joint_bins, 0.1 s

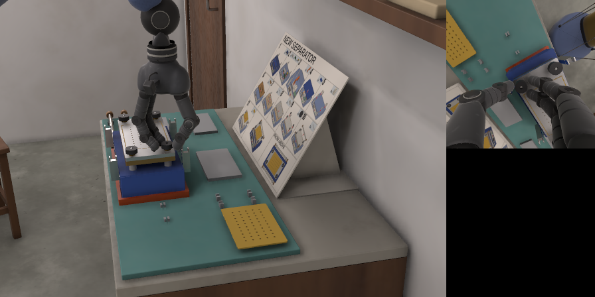R joints 130 27 -117 116 -68 29 26, 663 -79 136, -1 0 -100, -86 50 0, 25, tips 0 -24 177, 15 23 178, -15 23 178. Torso joints 525. Base. Camera 577 -1286 650, 15 90 -41, 98 -18 -2

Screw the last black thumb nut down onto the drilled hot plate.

130 127 126 129 131 129 90 41 128 128 128 128 128 128 128 128 128 128 128 128 128
